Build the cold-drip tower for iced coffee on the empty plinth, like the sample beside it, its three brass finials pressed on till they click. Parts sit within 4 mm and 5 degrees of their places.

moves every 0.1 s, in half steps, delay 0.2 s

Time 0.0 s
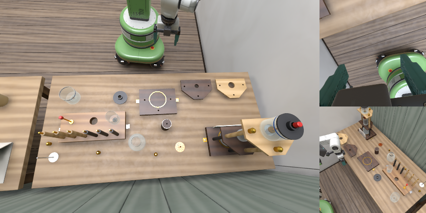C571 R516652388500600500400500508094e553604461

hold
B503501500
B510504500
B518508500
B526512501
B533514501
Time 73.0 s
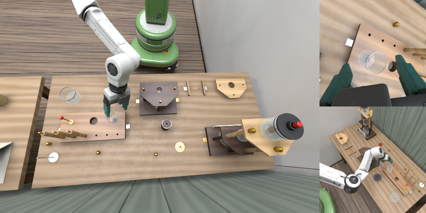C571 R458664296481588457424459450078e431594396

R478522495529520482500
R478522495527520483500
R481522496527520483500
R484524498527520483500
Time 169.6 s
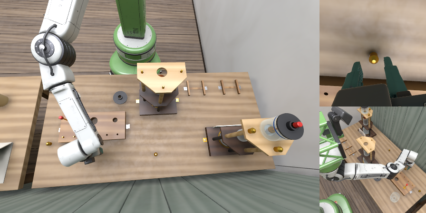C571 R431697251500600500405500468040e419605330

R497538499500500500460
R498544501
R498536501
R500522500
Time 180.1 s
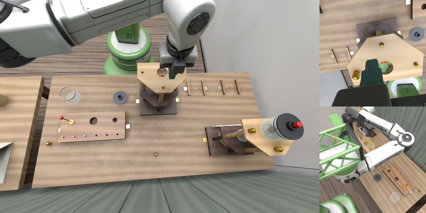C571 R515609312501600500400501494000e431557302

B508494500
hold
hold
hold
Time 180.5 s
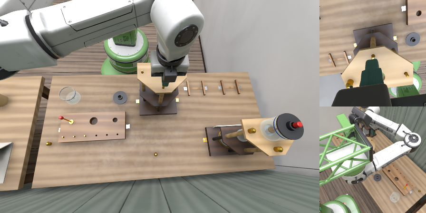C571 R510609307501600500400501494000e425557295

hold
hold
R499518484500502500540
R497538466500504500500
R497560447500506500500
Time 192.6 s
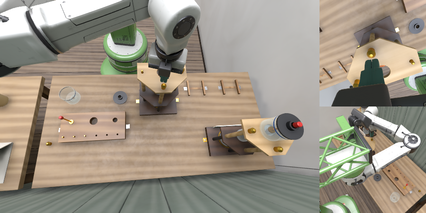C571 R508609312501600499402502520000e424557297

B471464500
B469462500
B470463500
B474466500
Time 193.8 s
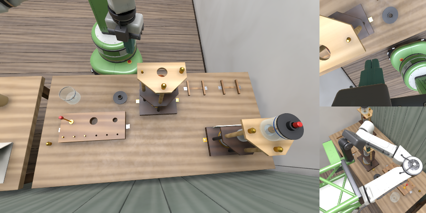C571 R480609338502600499402502520000e394557324

R463524476
R442538461
R426546452
R420552447
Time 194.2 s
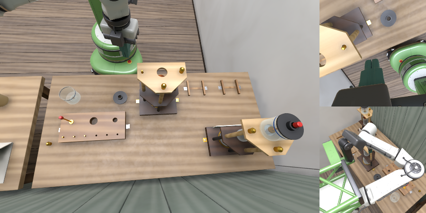C571 R475612335502600499402502520000e390559324

R418554446e417536523
R420554447e424530526
R419552445
R419554445
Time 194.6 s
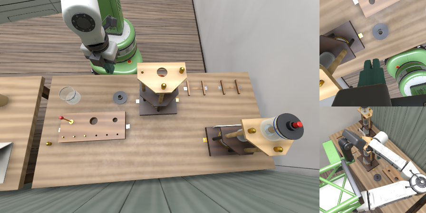C571 R458623323502600499402502520007e373567327

R419552448
R419554448501500502500
R420554447e453524530
R420554447e456522531
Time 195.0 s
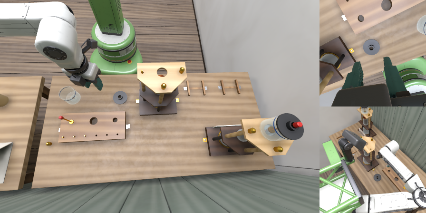C571 R441635312502600499402502520040e358575334

R420554447e462522529
R420556447e464520528
R420556447
R420554447498500501500
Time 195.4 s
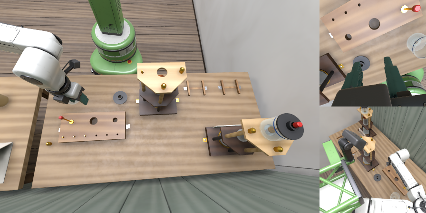C571 R424646301501600500402501520040e349580341

R420554447
R421558448
R421558448e493520512
R423558447
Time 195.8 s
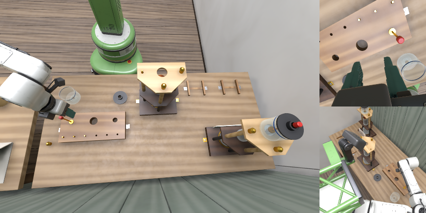C571 R407658290501600500402501520040e343585346

R423558447
R424560449
R424560449
R424562449e523522488
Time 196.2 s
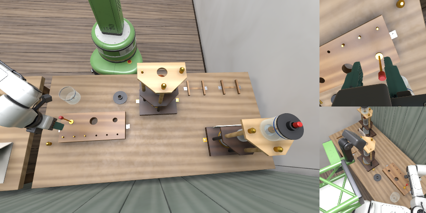C571 R391671279501600500402501520040e343590348

R425564451e531526482
R431566452499500503500e544534479
R437570458e554538477
R455560467
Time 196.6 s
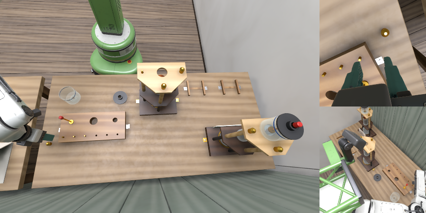C571 R375684268501600500402501520040e348596346

R473546480
R489526490
hold
hold
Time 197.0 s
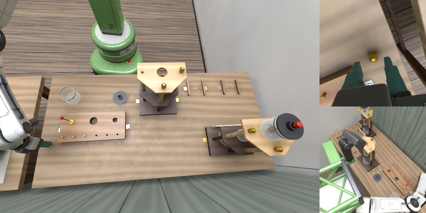C571 R366696262500600500402500520040e358603341

R502498499500500500500
hold
hold
R501520502
R501538502500500500460
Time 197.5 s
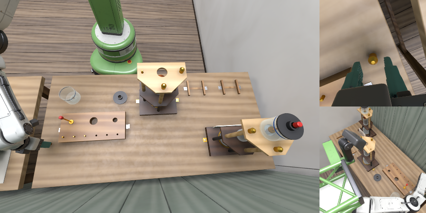C571 R366697262500600500402500520040e360604341

R502546503
R501538502
R500522500
hold
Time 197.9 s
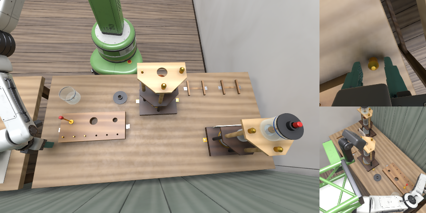C571 R366703262500600500402500520040e364608340

hold
hold
hold
R504474502
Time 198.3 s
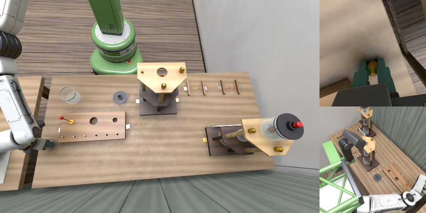C571 R366706262500600500402500520018e367609340

R512448507e444466513
R530424516e428454518
R552416528e430452521
R566412536e443454518
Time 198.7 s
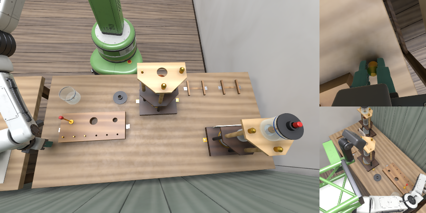C571 R367701263500600500402500520018e361606341

R573418539e458458513
R579422542e473462506
R582426542e482464502
R585428543e491466497
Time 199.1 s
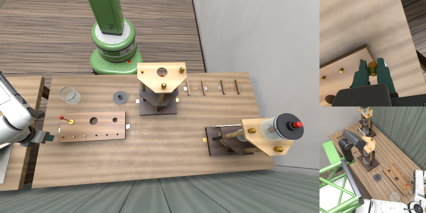C571 R380683269500600499402500520018e349597345

R585430543e497468492
R586432544e504470488
R586434544e508474487
R589436545e515476483
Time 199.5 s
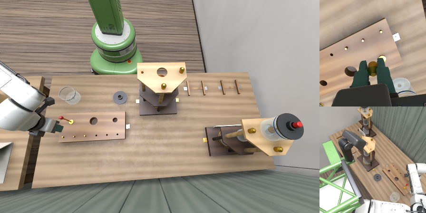C571 R397668278500600500402500520018e346589345

R589436545e520474480
R589438545e527472475
R589438545e532468472
R590440547
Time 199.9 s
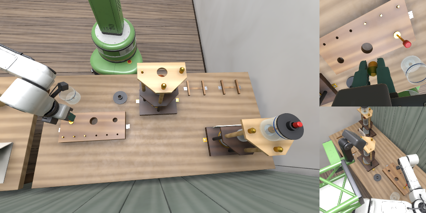C571 R415655288500600500402500520018e349584341

R590440547
R590442547
R593444547e554472470
R593446547e563468469
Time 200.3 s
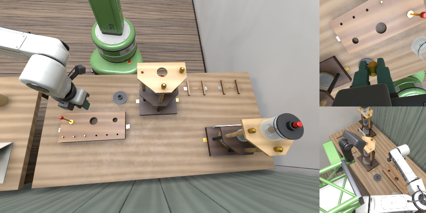C571 R434642297500600500402500520018e357578335

R593446547e569470470
R591448548e572472472
R594450549
R594452549
